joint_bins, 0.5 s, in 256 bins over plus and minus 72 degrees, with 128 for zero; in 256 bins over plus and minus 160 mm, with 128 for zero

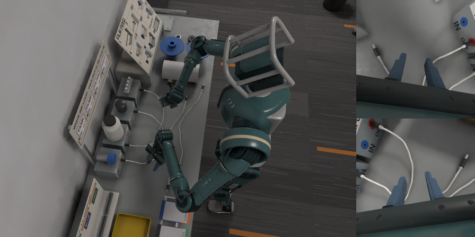R joints 58 32 -90 108 37 -100 -48, 424 -165 98, 30 -36 -88, -81 -58 -4, 38. L joints 41 36 -67 109 27 -105 -67, 430 206 103, 27 36 -90, 80 -60 0, 38. Torso joints 501. Base. Camera 212 713 1532, 8 -48 -87, -99 -16 0

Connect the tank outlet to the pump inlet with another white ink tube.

125 130 124 132 145 112 179 82 127 130 122 133 142 111 182 82 129 128 128 128
